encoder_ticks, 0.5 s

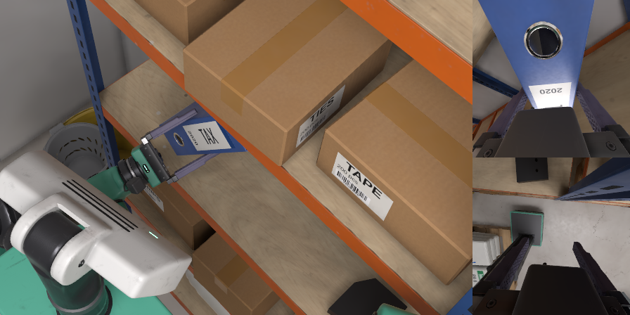R joints 43 101 -29 123 -75 98 -152, 302 -289 1210, 0 0 -100, 0 -100 0, 80. L joints -30 19 -4 103 1 38 154, 455 239 1098, 91 -27 31, 4 80 60, 78. Torso joints 929. Camera -20 -316 2280, 36 35 -87, 74 -68 3
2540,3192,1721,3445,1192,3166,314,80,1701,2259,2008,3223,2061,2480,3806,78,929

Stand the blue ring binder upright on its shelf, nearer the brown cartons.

2542,3196,1719,3447,1194,3164,313,80,1768,2400,1992,3164,2371,2543,3879,68,929
